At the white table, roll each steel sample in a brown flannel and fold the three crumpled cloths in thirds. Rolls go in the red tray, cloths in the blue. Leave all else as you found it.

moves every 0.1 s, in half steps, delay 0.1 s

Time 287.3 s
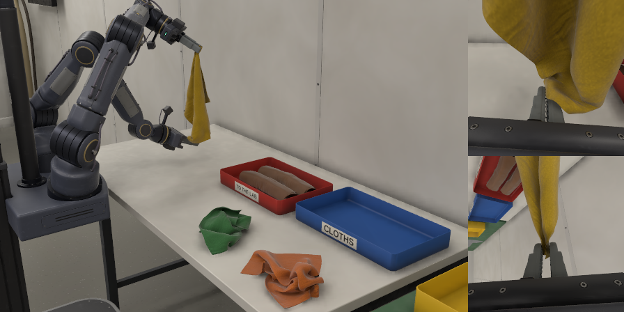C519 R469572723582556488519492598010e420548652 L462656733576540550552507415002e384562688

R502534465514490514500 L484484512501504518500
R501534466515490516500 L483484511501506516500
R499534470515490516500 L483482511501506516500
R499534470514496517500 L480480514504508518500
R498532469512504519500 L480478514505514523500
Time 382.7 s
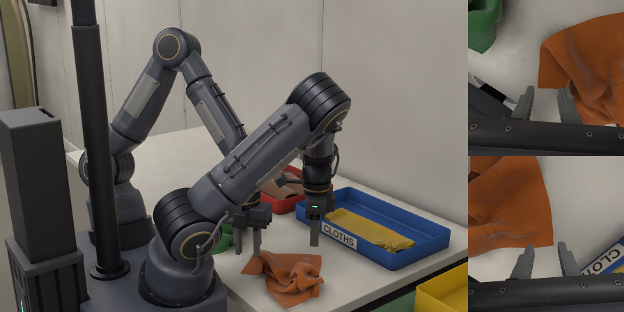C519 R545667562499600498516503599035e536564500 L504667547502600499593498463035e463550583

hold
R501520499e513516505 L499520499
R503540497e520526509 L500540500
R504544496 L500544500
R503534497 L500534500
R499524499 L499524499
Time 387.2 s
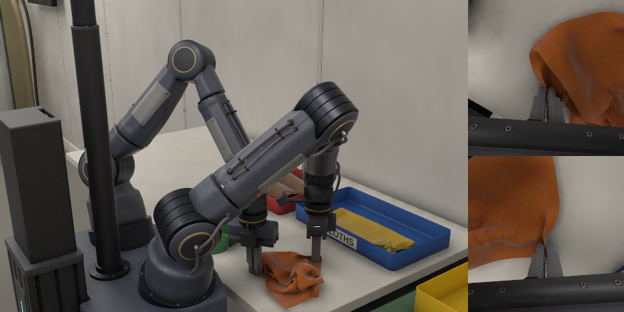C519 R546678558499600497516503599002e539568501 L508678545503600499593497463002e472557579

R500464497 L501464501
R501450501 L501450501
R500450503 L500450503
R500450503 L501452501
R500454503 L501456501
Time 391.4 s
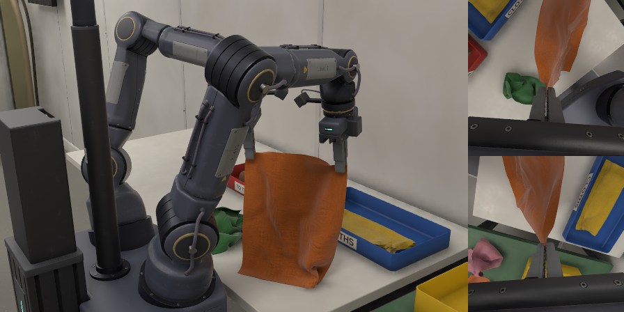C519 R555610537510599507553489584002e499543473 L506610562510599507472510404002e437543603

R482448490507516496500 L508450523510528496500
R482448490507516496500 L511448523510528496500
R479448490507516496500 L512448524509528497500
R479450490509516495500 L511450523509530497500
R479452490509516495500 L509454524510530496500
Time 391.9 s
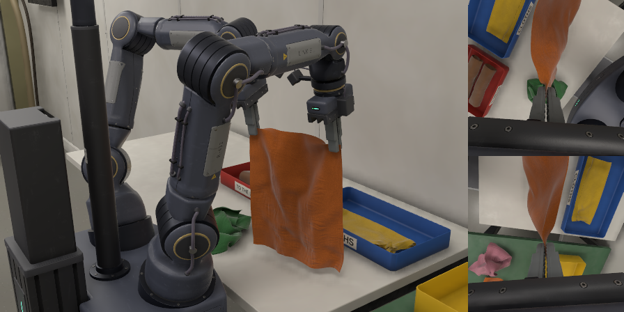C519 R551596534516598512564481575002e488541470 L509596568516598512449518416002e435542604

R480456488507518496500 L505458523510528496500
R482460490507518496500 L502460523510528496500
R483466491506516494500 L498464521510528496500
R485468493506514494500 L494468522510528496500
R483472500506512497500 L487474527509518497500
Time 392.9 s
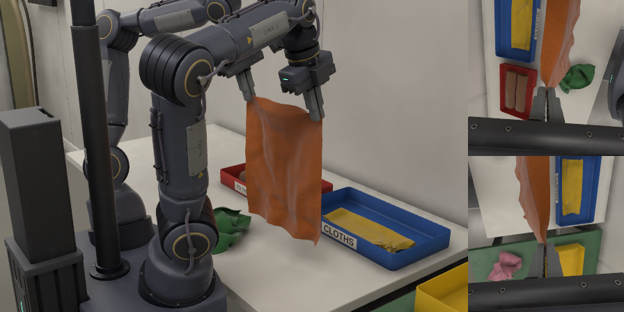C519 R540580535526595517576469557002e475540467 L506580583526595517424531443002e422541606

R449484560504504499500 L458486560503504500500
R448488564 L455488563
R445492570503502497500 L450490567504504499500
R449494565503504497500 L452492563
R467496543 L468496539
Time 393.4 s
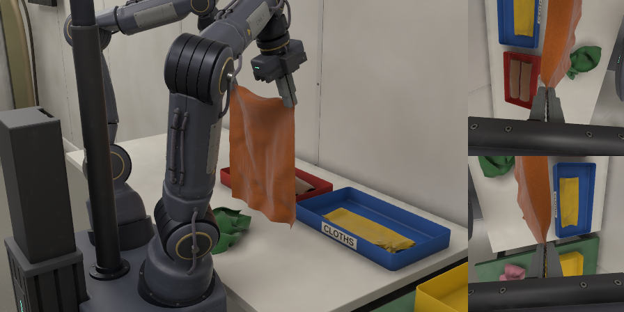C519 R527576551528594518578467554002e486541469 L495576599528594518422533447002e405541603

R485498517 L487498515
hold
hold
hold
hold
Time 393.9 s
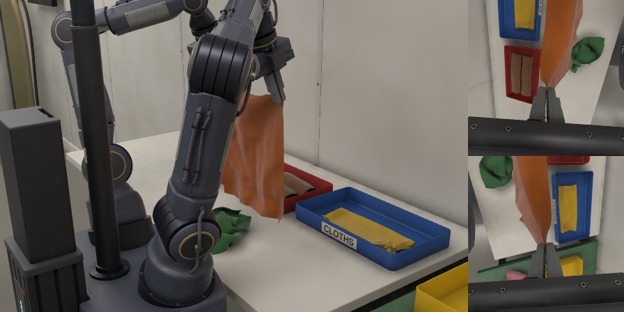C519 R523576557528594519578466552002e492541471 L491576604528594519422534447002e400541601

R500500497
hold
hold
hold
hold
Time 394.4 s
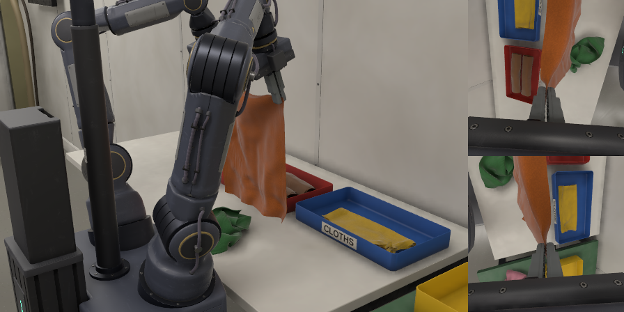C519 R523576556528594519578466552002e492541471 L491576604528594519422534447002e400541601

B500501500
B500506500
B500514500
L496500501 B500522499
B500529499
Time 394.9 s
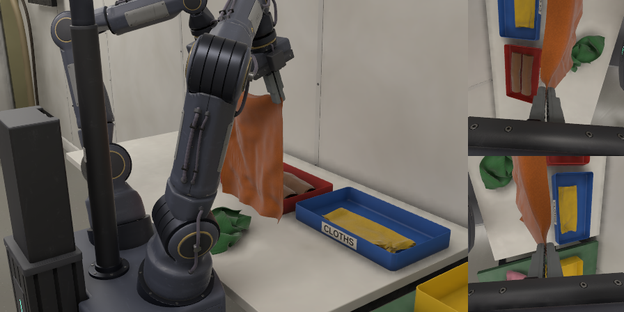C519 R522576558528594519578466552002e490541473 L490576606528594519422534447002e398541603

B499536500
B499542500
B499548499
B500553499
B500558499
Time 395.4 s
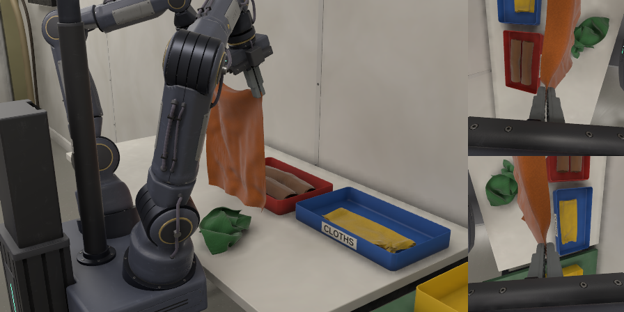C519 R511576574528594519578466552002e479541489 L479576622528594519422534447002e387541619

B499562499
B499566499
B499569499
B500572499
B499575499
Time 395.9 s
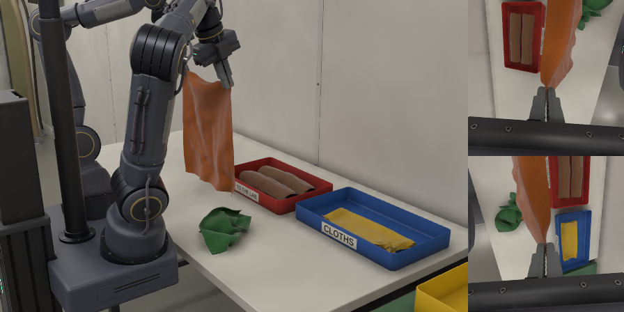C519 R492576601528594519579466552002e460541516 L460576649528594519422534448002e369541646

B499575499
B499575499
B499574499
B499573499
B500571499
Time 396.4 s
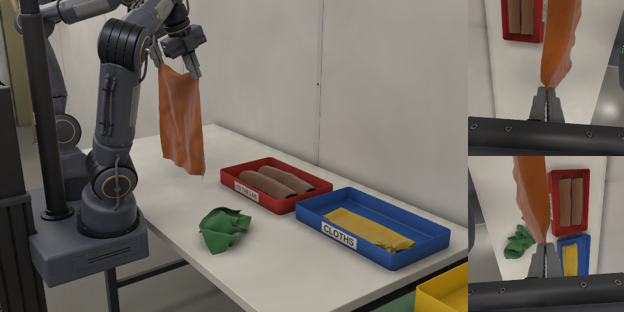C519 R470576633528594519579466551002e438541548 L438576682528594519422534448002e347541679

B500570499
B499567499
B499561499
B499558499
B500553499
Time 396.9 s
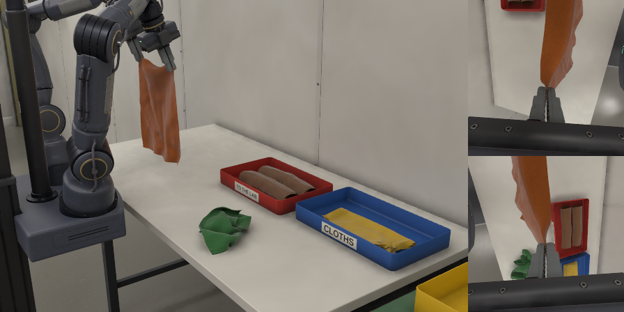C519 R450576663529594518579466551002e418541578 L419576711528594519421534448002e327541709

B500548499
B500542499
B499534499
B499528500
B500521500
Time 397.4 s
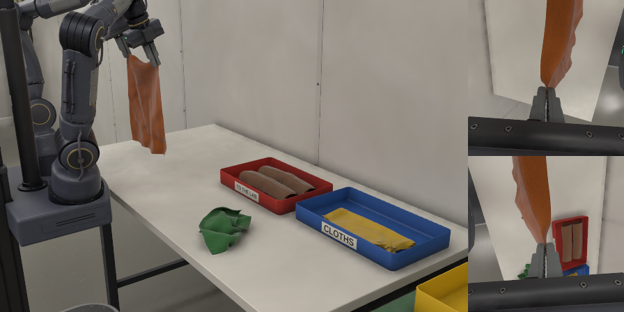C519 R436576682529594518579466551002e404541597 L406576731528594518421534449002e314541728

B500514500
hold
hold
hold
hold
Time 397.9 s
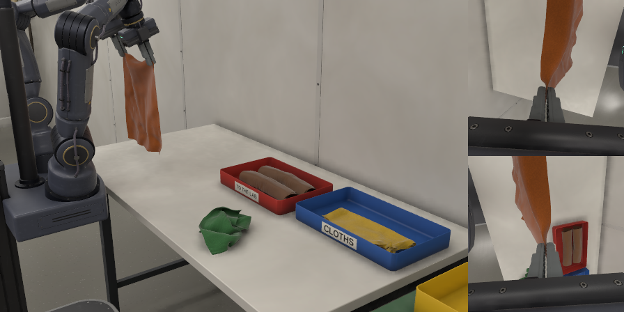C519 R433576687529594518579466551002e401541602 L402576736528594518421534449002e311541734

hold
hold
hold
hold
hold
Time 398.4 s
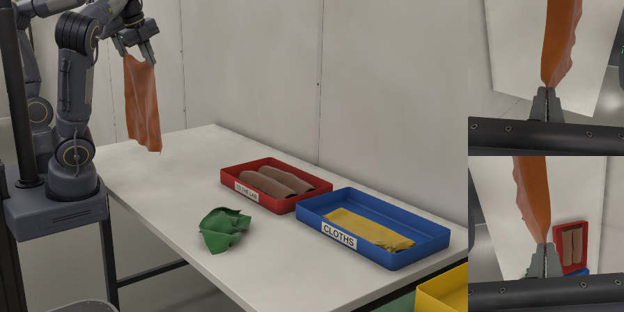C519 R433576687529594518579466551002e401541602 L402576736528594519421534449002e311541734

hold
hold
hold
hold
hold
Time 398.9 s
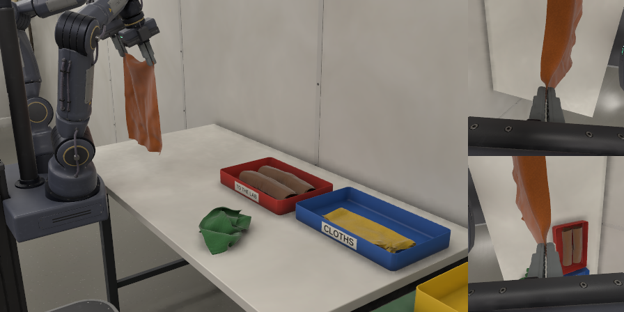C519 R433576687529594518579466551002e401541602 L402576736528594519421534449002e311541734

hold
R486518494499500501500 L482518495499500501500
R475538488 L466538494
R469546485498498504500 L461546493497500503500
R471546487498498504500 L462548492498498504500
R476544490498498504500 L471546489498498504500
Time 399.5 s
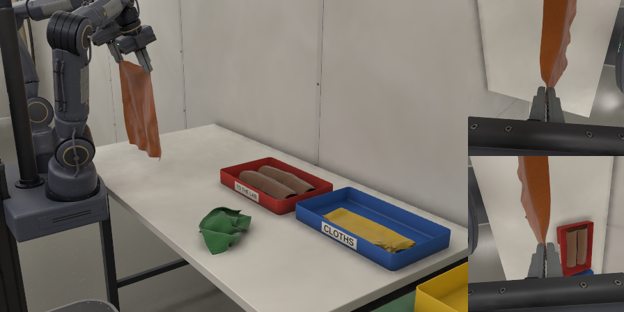C519 R429583685527595518579468552002e395541600 L397583735527595517421532448002e305542730

R478546488498500504500 L473546490498500504500
R479546487497500506500 L478544488496500504500
R481546485496500504500 L480544488496500504500
R483544488496500504500 L485542490497500506500
R487540493497500506500 L487540493496500507500
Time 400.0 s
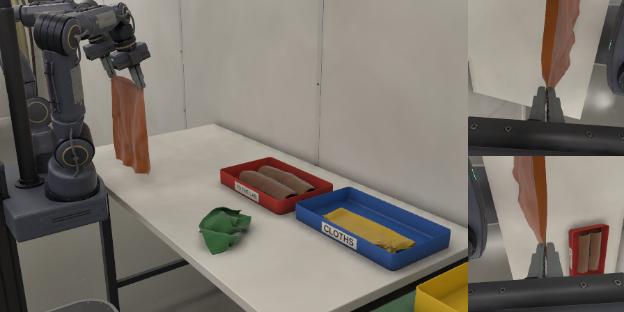C519 R424595682523596515580472553002e389541598 L391595732523596515420528447002e299543727

R499532499496500507500 L496534498496500507500
R508528506496500507500 L508528506497500506500
R518524510497500506500 L520524512497500506500
R525522515497500506500 L524522516497500506500
R529522519497500506500 L528522518497500506500
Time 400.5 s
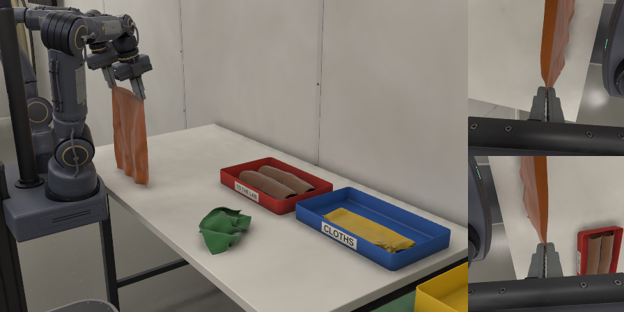C519 R424604683518598512581478554002e395541600 L391604732518598512419522446002e303542729

R532526522496500504500 L533526521497500503500
R536526523497500503500 L538526525497500503500
R540528528 L540528528497500503500
R542528526499500501500 L540528528498500504500
R542528526497500503500 L539528526498500504500
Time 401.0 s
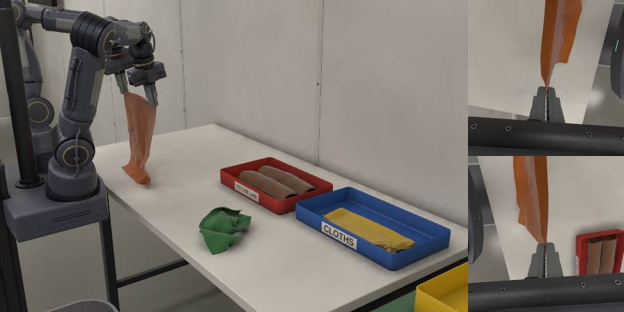C519 R433611689514599509582483554002e411543607 L400611738514599509418517445002e315541736

R538528525498500504500 L538528525
R538528525498500504500 L538528525497500503500
R535528522497500503500e553524529 L535528522497500503500
R536528523497500503500 L536528523498500504500
R536528523498500504500 L535528525498500504500
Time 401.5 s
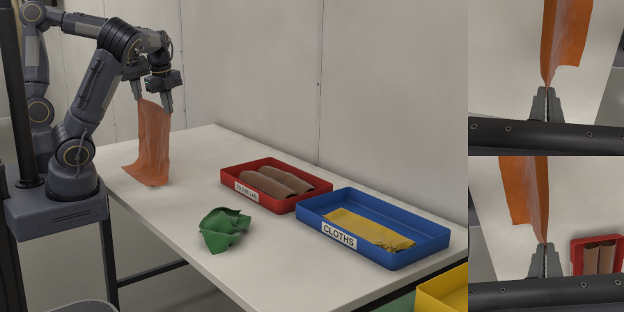C519 R444618696511599507583487555002e425548615 L411618745510599507417512445002e328543743

R535528522498500504500 L533528523497500503500
R535530522497500503500 L533530523497500503500
R533532523497500503500 L535532522498500504500
R533534523497500503500 L535534522498500504500
R535534522498500504500 L535534522497500503500
